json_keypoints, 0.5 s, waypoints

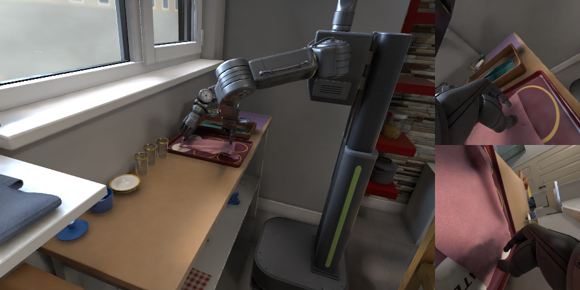R 597 133 31, 44 14 -89, -27 96 1, 9, tips 12 24 104, 13 54 105, 5 36 63, -8 33 55, -18 33 50. L 403 71 31, 0 -1 -100, -28 96 -1, 9, tips 12 -24 104, 13 -55 105, 5 -36 63, -8 -33 55, -18 -33 50. Base. Camera 114 1102 514, 29 -86 -43, -94 -34 5
{"right": {"points": [543.6, 116.5, 137.5, 600.8, 119.1, 31.1, 593.0, 146.7, 31.4], "thumb": [12.2, 24.2, 104.0], "index": [13.0, 54.4, 105.0], "middle": [5.3, 36.5, 62.7], "ring": [-8.1, 33.3, 55.3], "little": [-18.3, 33.1, 50.1]}, "left": {"points": [402.1, 72.4, 151.1, 398.5, 85.2, 31.0, 406.5, 57.3, 31.3], "thumb": [12.1, -24.0, 104.0], "index": [12.9, -54.9, 105.5], "middle": [5.4, -36.4, 62.6], "ring": [-8.0, -33.2, 55.0], "little": [-18.2, -33.0, 49.6]}, "base": [0.0, 0.0, 0.000]}

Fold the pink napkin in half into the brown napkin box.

{"right": {"points": [542.2, 117.6, 135.0, 602.8, 112.7, 29.6, 593.4, 151.7, 30.0], "thumb": [13.0, 16.7, 104.0], "index": [12.5, 62.7, 105.1], "middle": [5.3, 36.6, 61.9], "ring": [-8.2, 33.4, 54.7], "little": [-17.3, 33.1, 50.1]}, "left": {"points": [402.9, 70.5, 150.0, 397.8, 88.9, 29.8, 409.0, 50.1, 30.2], "thumb": [12.8, -16.4, 104.0], "index": [12.9, -62.7, 105.5], "middle": [5.4, -36.3, 62.6], "ring": [-8.0, -33.0, 54.5], "little": [-18.0, -33.1, 49.0]}, "base": [0.0, -0.1, 0.000]}
